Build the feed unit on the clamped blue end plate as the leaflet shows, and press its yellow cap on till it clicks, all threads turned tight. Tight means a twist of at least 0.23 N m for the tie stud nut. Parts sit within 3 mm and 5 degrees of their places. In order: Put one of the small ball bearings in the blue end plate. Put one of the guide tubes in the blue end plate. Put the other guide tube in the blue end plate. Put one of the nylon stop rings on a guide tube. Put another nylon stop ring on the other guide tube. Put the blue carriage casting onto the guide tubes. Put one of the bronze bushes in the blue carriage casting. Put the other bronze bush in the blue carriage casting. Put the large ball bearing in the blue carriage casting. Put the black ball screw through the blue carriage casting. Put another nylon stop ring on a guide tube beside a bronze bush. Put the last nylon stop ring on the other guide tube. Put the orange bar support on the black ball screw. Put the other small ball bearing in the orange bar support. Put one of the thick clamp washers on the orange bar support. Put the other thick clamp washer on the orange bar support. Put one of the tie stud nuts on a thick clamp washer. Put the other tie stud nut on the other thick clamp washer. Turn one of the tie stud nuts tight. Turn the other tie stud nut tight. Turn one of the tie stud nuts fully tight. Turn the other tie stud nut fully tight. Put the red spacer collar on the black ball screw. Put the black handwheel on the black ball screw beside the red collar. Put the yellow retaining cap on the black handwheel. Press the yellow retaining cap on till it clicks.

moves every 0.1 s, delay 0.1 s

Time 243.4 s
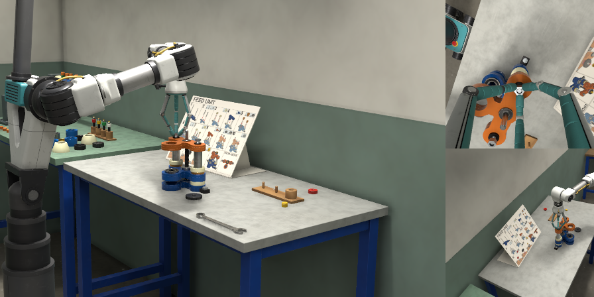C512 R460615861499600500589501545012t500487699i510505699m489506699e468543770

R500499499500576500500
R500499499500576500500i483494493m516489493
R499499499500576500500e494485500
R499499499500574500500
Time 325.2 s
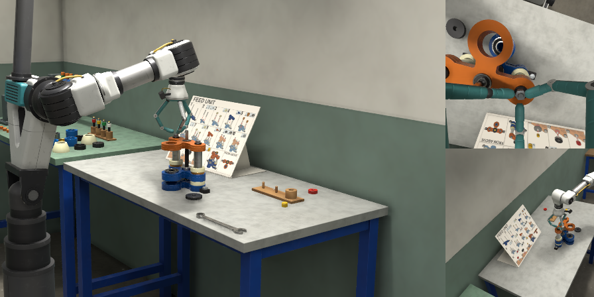C512 R460621861499600501461499592020t500484667i514508667m486508668e468540769

R498508500
hold
hold
Rt500503500i498499501m501500499
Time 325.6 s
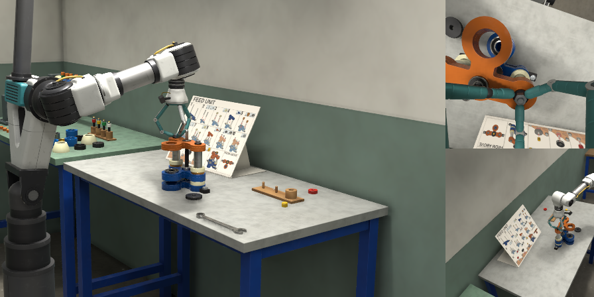C512 R460625861499600501461499592019t500484667i514508666m486508668e468542769

R499501500500502500500t500505500i497498501
Rt500505500i497498501
R499501500500504499500t500503498i496498499m506497497
R499501501499507500500i496498498m507496497
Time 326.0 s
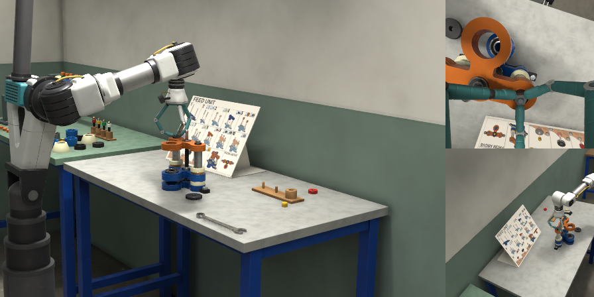C512 R460625861499600501462499593016t500488667i512507667m486509668e468542769

R499501501499510500500t500504497i494496497m509494496
R499501500500512500500t500505497i493497497
R499501500500512500500
R499501500500513500500t500507496i490497496m509493495e498496500
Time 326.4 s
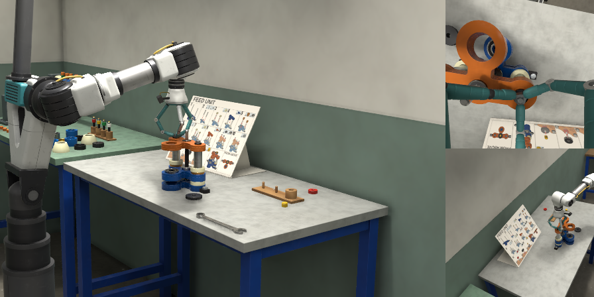C512 R460625861500600501472499596016t500487667i513505666m487509667e468541770

R499501500500513500500
R499501500500514500500t500508496i488497495m510491494
R499501500500513500500
R499501500499513500500t500509495i486498494m511489493
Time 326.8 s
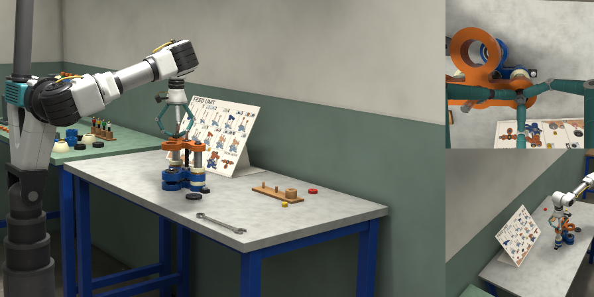C512 R460625861500600501487499599016t500488666i514504666m488510667e468540770

R499501500499513500500t500510495i485498494m511487493
R499501500499514500500t500510494i483498493m511486492
R499501500500514500500
R499501500500512500500t500512494i481499492m512484491
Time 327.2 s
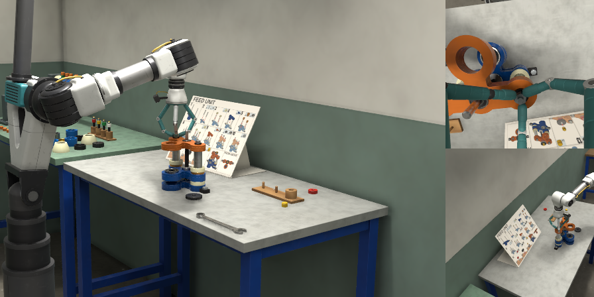C512 R460625861500600501499499600016t500487666i515504666m489511667e467539770

R499501500500509500500t500513493i480499491m512483490
R499501500500506500500i479499491m512481490
R499501500500506500500t500514492i478499490m512480489
R499499500500499500500i477499490m512479488
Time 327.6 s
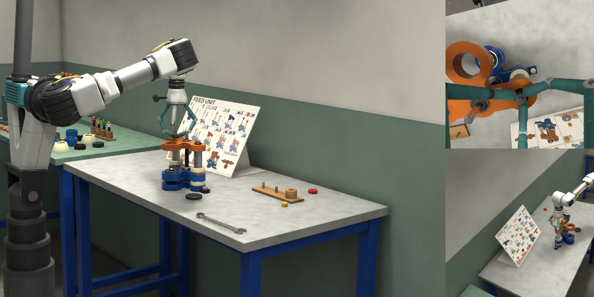C512 R460625861500600501510499600017t500487667i515503666m489513667e467539770

Rt500515491i476499489m513478487
hold
Rt500516490i475499488m514476486
Rt500517490i474499487m515475485
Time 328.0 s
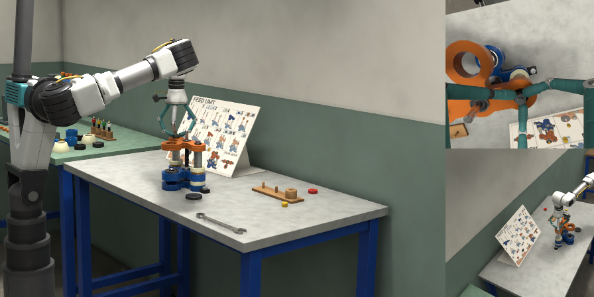C512 R460625861499600501507499600017t500487666i514503666m489512667e467539769

R499499500500503500500
R499499500500505500500t500518489i472499486m516474484
R499499500500507500500i472499485m516473483
R500499500499507500500
R500499500499506500500t500519487i472497484m518473481
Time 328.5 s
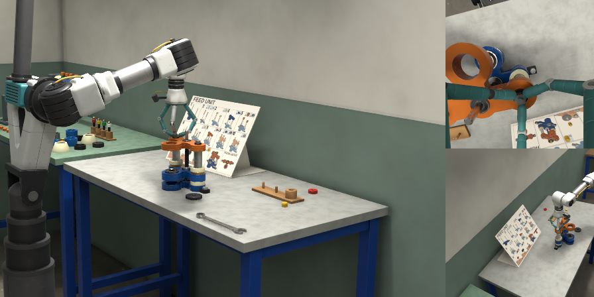C512 R460625861500600501510499599016t500487666i513505666m488511668e467539769

R499499500500498500500
Rt500521487i470497483m519472480
Rt500521486i469497482m520471479
hold
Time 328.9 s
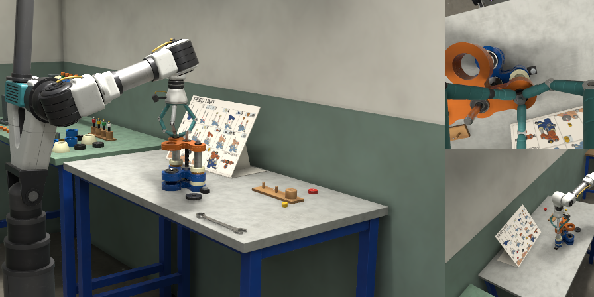C512 R460625861500600501509499600016t500487666i513505666m488511668e467539769

Rt500522485i469496481m521470477
Rt500512493i484495492m514487490
R499500500t500501500i499500500m501500500
Rt500499500i501500500m500500501
R499500500t500498500i501501500m499500500
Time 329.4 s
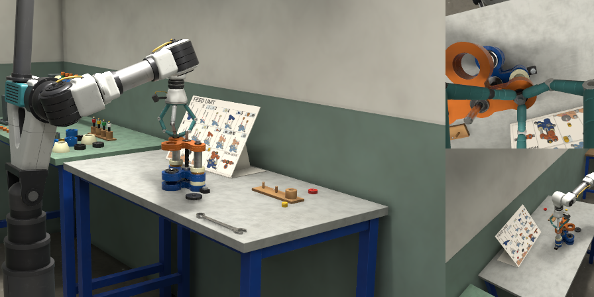C512 R460625861500600501509499600016t500487667i513505667m488511668e468539769

R499494500
R499484499500501500500
R504471493500505500500
R511461484500510500500i499500500e500480483
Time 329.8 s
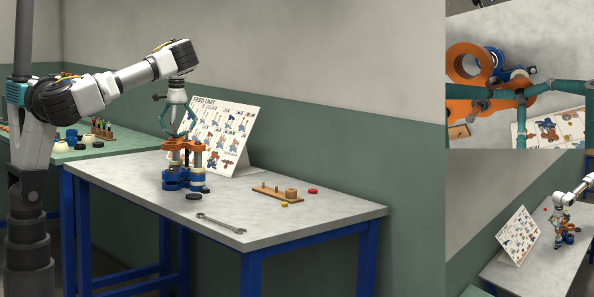C512 R460623861499600501510499599019t500485667i515506667m487511668e467539769

R518458474499515500500i499501500m500499500
R523463467499518500500t500499501i500502501m500498500
R526472463499520500500
R527483462499521500500m500498500
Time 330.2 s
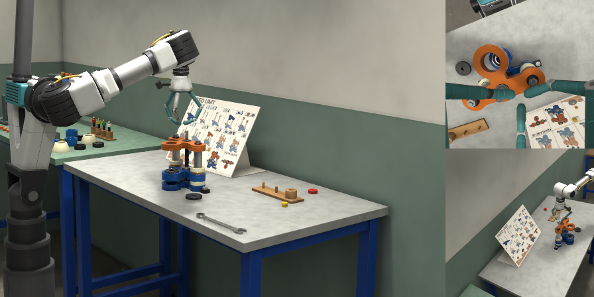C512 R464612856500600501522499598018t500485667i514506667m487511668e468532761

R528495462499522500500e509496465
R527507462499522500500e509499466
R524520466499520500500
R519530472499516499500
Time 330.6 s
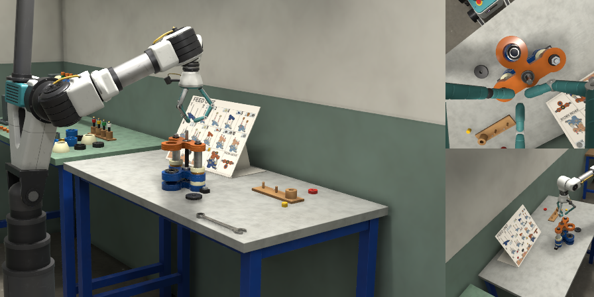C512 R475608841500600501548500588019t500484668i514507668m487508668e471529749

R513534482499511499500
R507529490
R502519496500503500500
hold
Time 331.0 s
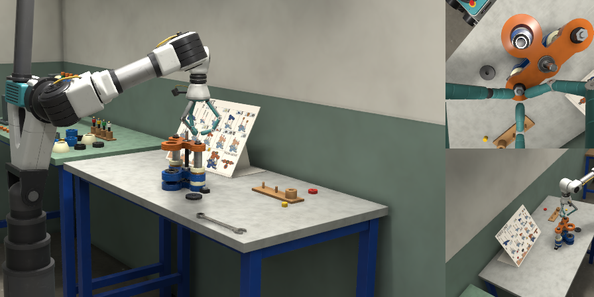C512 R481618834500600500561500579019t500484668i514507668m487508668e474533743

hold
R498500500
hold
hold
R499504500500499500500
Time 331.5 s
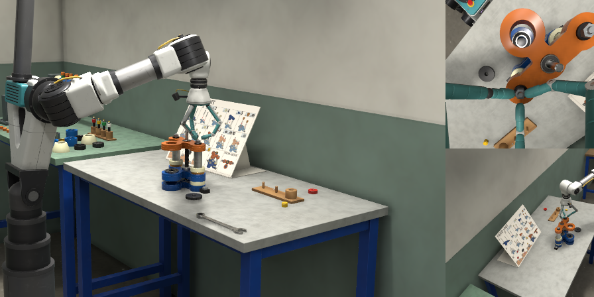C512 R481621833500600500562500579019t500484668i514507668m487508668e475534742

R498508501
R498511501
R498510501e501504502
R498507500
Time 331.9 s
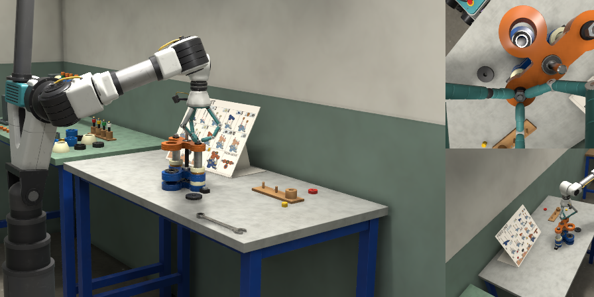C512 R481623833500600500561500579019t500484668i514507668m487508668e475536743

hold
Ri500501501
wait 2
Rt500505500i497498501m504497500
R499500500500501500500
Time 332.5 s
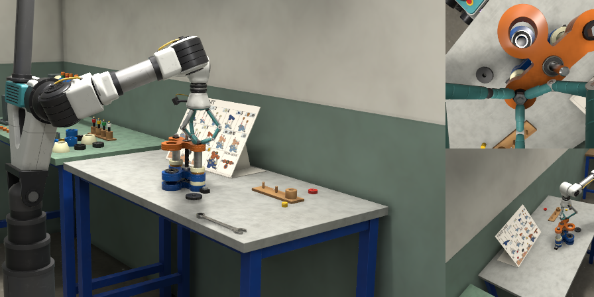C512 R481625833500600500561500579018t500484668i513508666m487508668e475536743

R499500500500502500500t500500499i500500501m500499499
R499501500500504500500t500508495i491495495m510493493
R499501500500507500500t500516488i482490487m520488485
R499500500500509500500t500523484i475486482m527484479
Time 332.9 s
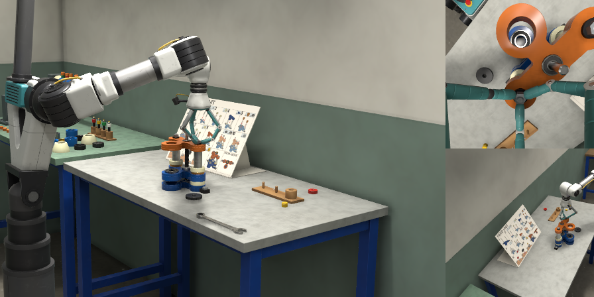C512 R481625833500600500563500578015t500487667i512507666m487508668e475536743

R499500500500512500500
R499499500500513500500t500522485m526483480
R499499501500513500500
R498499501500513500500m525482480
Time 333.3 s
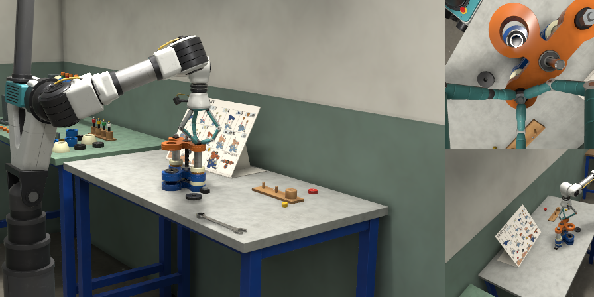C512 R481625833500600500572500569016t500487666i514506666m489509667e475535743

R498499501500511499500
R498500501500508499500i472488482m524481480
R498500501500506500500
R498500501500505500500
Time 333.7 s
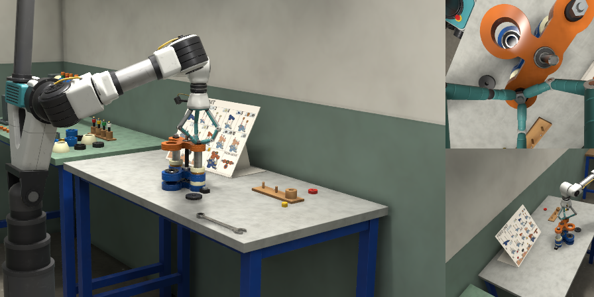C512 R481625833500600500580500560016t500487666i514505666m490510667e475535743

R498500501500505500500i471490482m523479480
R498499501499505500500
R498499501499505500500e498496502
R499500501499505500500
